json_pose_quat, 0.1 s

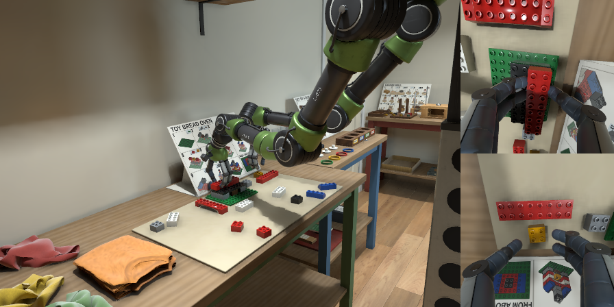R 662 -210 871, 0 2 -100, -8 100 2, 44, tips 0 -31 146, 12 30 147, -12 30 147. L 660 52 867, -5 0 -100, 100 -3 -5, 26, tips 0 23 145, 12 -20 146, -12 -21 147. Base. Camera -192 996 1317, 62 -74 -26, -77 -63 -4
{"right": {"position": [0.662, -0.210, 0.871], "rotation": [0.000, 0.041, -0.999, -0.008], "gripper": 0.044, "thumb": [0.000, -0.031, 0.146], "index": [0.012, 0.030, 0.147], "middle": [-0.012, 0.030, 0.147]}, "left": {"position": [0.660, 0.052, 0.867], "rotation": [0.017, -0.719, -0.695, 0.015], "gripper": 0.026, "thumb": [0.000, 0.023, 0.145], "index": [0.012, -0.020, 0.146], "middle": [-0.012, -0.021, 0.147]}, "base": [0.000, 0.000, 0.000]}

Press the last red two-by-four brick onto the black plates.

{"right": {"index": [0.012, 0.029, 0.147]}, "left": {"position": [0.659, 0.052, 0.864], "gripper": 0.011, "thumb": [0.000, 0.008, 0.140], "index": [0.012, -0.008, 0.142], "middle": [-0.012, -0.008, 0.143]}}
